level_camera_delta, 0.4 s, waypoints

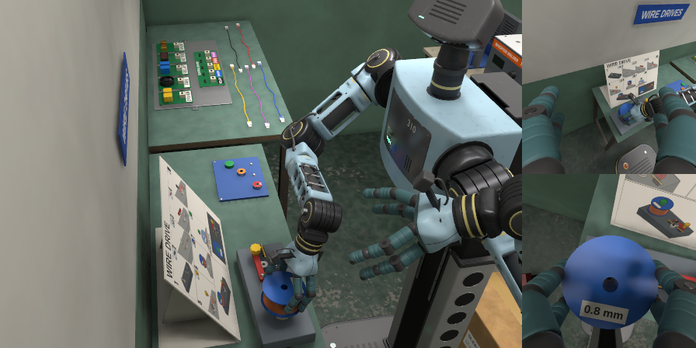R 67 926 727, -32 93 -17, -47 0 88, 86, tips 21 -49 131, 19 53 132, -19 50 132, -19 -49 132. L 174 546 544, -81 51 30, 29 -10 95, 112, tips 19 66 131, 19 -66 131, -19 -66 131, -19 66 131. Base. Camera 1056, 1 62 78, 100 -1 0

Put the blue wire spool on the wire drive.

R501507501500500500485t498548490i500425472m504427470r500571470 L501500501500500500500 B500500500
